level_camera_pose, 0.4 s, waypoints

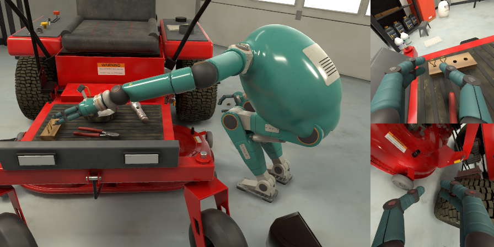R 259 800 1783, -81 56 18, -41 -75 52, 30, tips 0 -24 145, 12 23 147, -12 22 146. L -420 547 1058, -91 40 -5, 7 28 96, 27, tips 0 23 146, 12 -22 147, -12 -22 146. Base. Camera 1086, 2 46 89, 100 -5 0
R565700696419556518459425552030t500500500i500500500m500500500 L395637515409540495507528596027t500500500i500500500m500500500 B500500500

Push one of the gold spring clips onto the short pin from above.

L387637514409541497506521598017t500496500i500504500m500503500
